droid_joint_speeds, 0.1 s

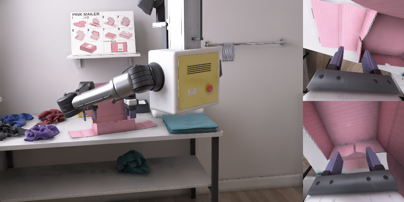R joints 83 23 -101 95 82 -78 2, 513 -55 76, 0 0 -100, 95 -32 0, 62. L joints 65 34 -68 88 71 -95 30, 577 190 96, -1 -3 -100, -33 -95 3, 49. Torso joints 315. Base. Camera -1128 1145 591, 75 -63 -21, -64 -76 -3

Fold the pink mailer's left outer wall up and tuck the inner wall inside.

[0.00, 0.00, 0.00, 0.00, 0.00, 0.00, 0.00, 0.34, 0.10, 0.08, -0.08, -0.64, 0.14, 0.27, -0.65, 0.85, 0.003, 0.000, 0.000, 0.00]
